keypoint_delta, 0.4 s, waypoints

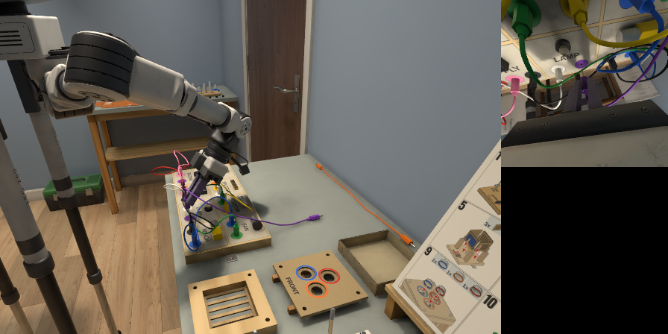R -164 407 685, -54 77 -34, 42 -10 -90, 12. Base. Camera 1285, -1 43 90, 100 3 0

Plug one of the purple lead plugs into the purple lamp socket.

R481520518514493458504488481
